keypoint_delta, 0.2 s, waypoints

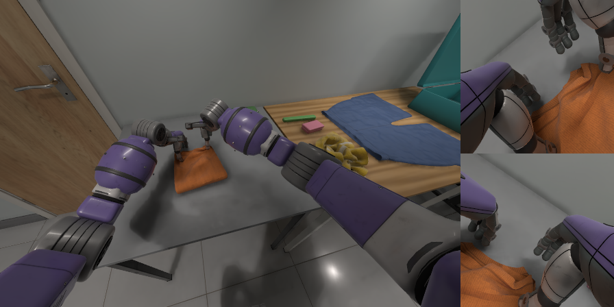R -104 445 491, -8 100 -1, -28 -1 96, 61, tips 15 9 125, 21 85 125, 4 85 125, -13 86 122. L -201 475 452, 9 100 0, 0 0 -100, 65, tips 15 -7 125, 21 -87 126, 4 -87 125, -13 -87 122. Base. Head -11 47. Camera 1283, 0 73 68, 100 0 0

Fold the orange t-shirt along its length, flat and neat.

R503497492501497486499503495t500497500i500503500m500502500r500501500 L500500500500499496500499505t500501500i500500500m500501500r500499500 E501500
